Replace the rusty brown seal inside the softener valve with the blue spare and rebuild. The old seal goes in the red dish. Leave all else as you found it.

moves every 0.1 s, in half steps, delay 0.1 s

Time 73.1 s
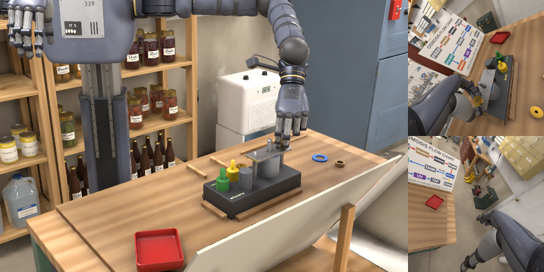C522 R415551500500600501503501400096t515488623i521606624m504606625r487607622l472604602e334510534 L549612516500600500512500599020t515472625i524437626m506436626r490460566l478461559e551543616

L500500503500444500500t503479493i498510496m499510495l501500497
L498500501500434500500i498511496m499511495r500500497l501500497
L498500501500428500500i498512496r500500497
L500498500499422498500l500500498
L500498500499414498500r500500497l500500498
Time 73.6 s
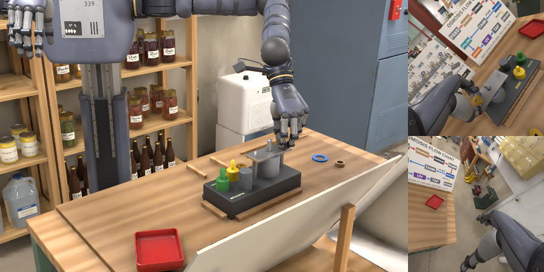C522 R415551500500600501503501400096t515488623i521606624m504606625r487607622l472604602e334510534 L548613516500600500459500591017t514469624i524437626m506436625r490460561l479461555e551543614

L500498500500404500500
Re500500500 L500498500500398500500m500510496r500499497l500499498e494484413
L500498500500394500500
L500498500502392499500
L500498500502392499500r500499498l500499499
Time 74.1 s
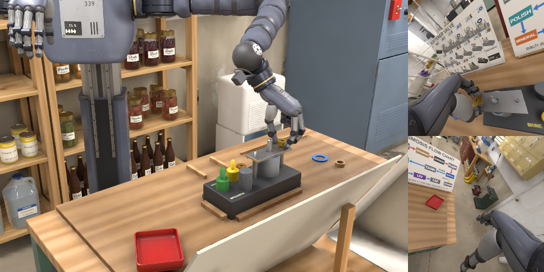C522 R415551500499600501503501400096t515488623i521606624m504606625r487607622l472604602e334510534 L548612515500600499403500524017t515470624i524438626m506437625r490459558l479460552e549539592

L500498500500394500500
L498498501500394500500e469498420
L500498503500394500500r499499499l500499499
L500498500500394500500
L498498501500404500500
